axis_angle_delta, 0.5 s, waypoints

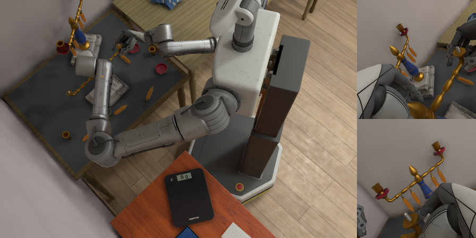R 617 -79 222, 50 78 -37, 84 -54 0, 13, tips 15 30 134, 17 71 136, 7 47 81, -11 43 72. L 664 52 259, 0 0 -100, -66 75 0, 26, tips 15 -30 133, 26 -73 135, 5 -73 135, -11 -68 132. Base. Camera -29 705 1702, 17 -34 -92, -95 -31 -7

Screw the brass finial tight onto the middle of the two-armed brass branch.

right position: 0.0 0.0 0.0; gripper: 0.9; thumb: 0.1 0.3 -0.1; index: 0.0 0.0 0.0; middle: -0.1 0.0 0.0; ring: 0.0 0.0 0.1
left position: 0.0 -0.1 0.0; gripper: 3.4; thumb: -0.1 0.4 0.1; index: -0.1 -0.3 0.0; middle: 0.2 -0.2 0.0; ring: 0.0 -0.8 0.0
base: 0.0 0.0 0.0
